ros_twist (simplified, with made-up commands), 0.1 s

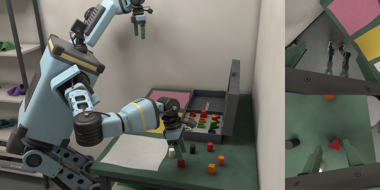R 406 -585 59, 21 -16 -97, -63 -78 -1, 45. L 518 193 393, 1 0 -100, 0 -100 0, 110. Base. Camera -47 -1478 718, 30 88 -37, 94 -34 -5

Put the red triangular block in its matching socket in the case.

right_twist: {linear: {x: -0.002, y: 0.001, z: -0.061}, angular: {x: 0.00, y: 0.00, z: 0.00}}
right_gripper: {position: 0.045}
left_twist: {linear: {x: 0.000, y: 0.000, z: 0.000}, angular: {x: 0.00, y: 0.00, z: 0.00}}
left_gripper: {position: 0.110}
cmd_vel: {linear: {x: 0.000, y: 0.000}, angular: {z: 0.00}}
